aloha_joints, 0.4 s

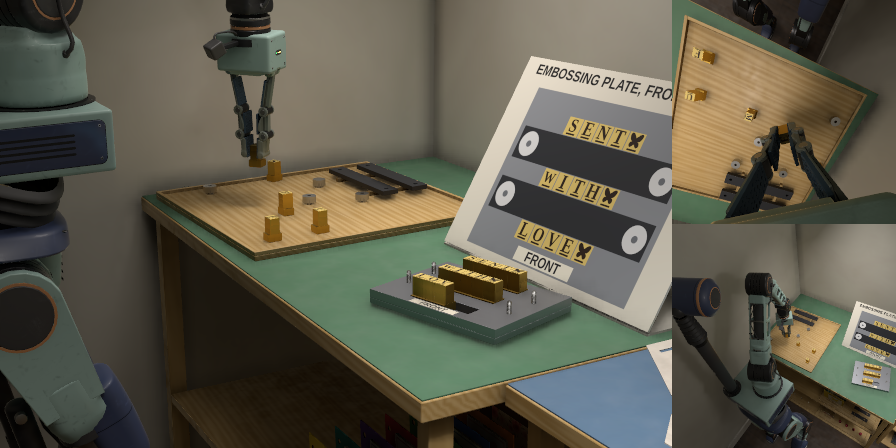R joints -26 29 -4 123 8 26 -24, 406 161 112, 2 4 -100, -62 78 2, 15. Torso joints 413. Base. Camera -292 -1476 498, 44 85 -28, 89 -46 -2
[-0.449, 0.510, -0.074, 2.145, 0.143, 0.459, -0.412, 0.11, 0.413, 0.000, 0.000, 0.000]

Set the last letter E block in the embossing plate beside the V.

[-0.073, 0.471, 0.018, 2.221, 0.072, 0.441, -0.882, 0.00, 0.413, 0.000, 0.000, 0.000]
